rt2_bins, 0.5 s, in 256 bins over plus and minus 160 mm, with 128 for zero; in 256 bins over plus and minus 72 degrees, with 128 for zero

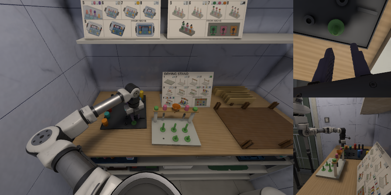R 681 70 99, 0 0 -100, 46 -89 0, 29. Base. Camera 255 0 636, 76 -1 -65, -1 -100 0

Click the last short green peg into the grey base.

0 139 141 122 128 128 132 188 128 128 128
